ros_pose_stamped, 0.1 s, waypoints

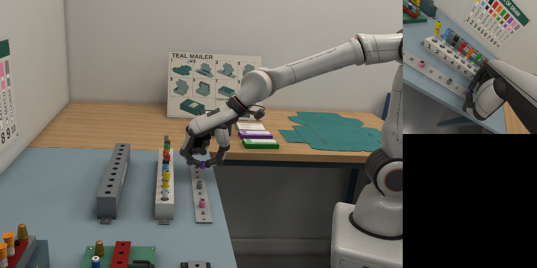R 584 165 38, 6 2 -100, 92 39 6, 1, tips 24 49 154, 26 81 156, 9 62 98, -14 57 88, -30 57 79. Camera 268 1184 514, 29 -90 -33, -95 -32 6
pose: {position: {x: 0.5836, y: 0.1652, z: 0.0381}, orientation: {x: 0.551, y: 0.834, z: 0.024, w: 0.019}}
gripper: {position: 0.0012}
thumb: {thumb_x: 0.0243, thumb_y: 0.0488, thumb_z: 0.1540}
index: {index_x: 0.0260, index_y: 0.0806, index_z: 0.1559}
middle: {middle_x: 0.0094, middle_y: 0.0621, middle_z: 0.0979}
ring: {ring_x: -0.0138, ring_y: 0.0570, ring_z: 0.0879}
little: {little_x: -0.0297, little_y: 0.0568, little_z: 0.0787}

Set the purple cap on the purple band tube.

pose: {position: {x: 0.5867, y: 0.1656, z: 0.0874}, orientation: {x: 0.551, y: 0.834, z: 0.028, w: 0.023}}
gripper: {position: 0.0005}
thumb: {thumb_x: 0.0254, thumb_y: 0.0558, thumb_z: 0.1516}
index: {index_x: 0.0269, index_y: 0.0749, index_z: 0.1536}
middle: {middle_x: 0.0094, middle_y: 0.0621, middle_z: 0.0939}
ring: {ring_x: -0.0138, ring_y: 0.0580, ring_z: 0.0839}
little: {little_x: -0.0297, little_y: 0.0578, little_z: 0.0757}
